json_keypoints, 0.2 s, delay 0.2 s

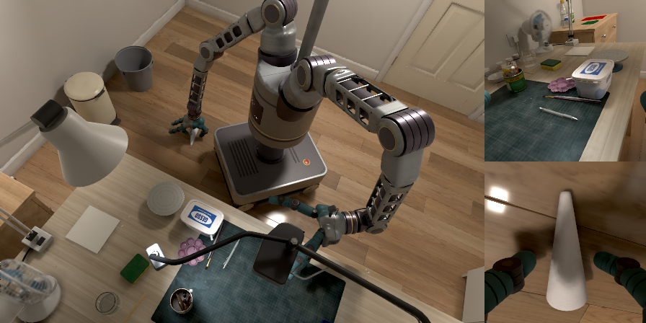R 412 -428 36, 4 -8 -100, 90 -44 7, 78, tips 0 -55 232, 37 164 207, 0 52 235, -37 164 207. L 324 659 908, 96 -25 -10, -27 -95 -17, 202, tips 0 119 232, 37 -164 206, 0 -117 234, -37 -164 206. Camera 659 937 2017, -23 -45 -86, -94 32 8
{"right": {"points": [408.1, -418.7, 155.5, 368.5, -406.8, 32.7, 456.5, -449.5, 39.3], "thumb": [0.0, -54.7, 231.8], "index": [36.8, 164.2, 206.8], "middle": [0.0, 51.6, 234.6], "ring": [-36.8, 163.9, 207.0]}, "left": {"points": [208.7, 689.7, 920.1, 294.6, 554.2, 889.4, 353.7, 764.7, 926.4], "thumb": [0.0, 119.3, 232.0], "index": [36.8, -163.8, 206.4], "middle": [0.0, -116.9, 234.5], "ring": [-36.8, -163.8, 206.4]}}

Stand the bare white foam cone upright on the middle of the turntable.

{"right": {"points": [411.4, -420.3, 153.2, 383.3, -414.2, 31.2, 447.9, -445.4, 36.0], "thumb": [0.0, -40.8, 231.8], "index": [36.9, 163.6, 207.4], "middle": [0.0, 37.3, 234.6], "ring": [-36.9, 164.0, 207.2]}, "left": {"points": [208.9, 689.7, 920.0, 294.8, 554.2, 889.3, 353.9, 764.6, 926.6], "thumb": [0.0, 119.6, 231.8], "index": [36.9, -163.9, 206.3], "ring": [-36.9, -163.8, 206.3]}}
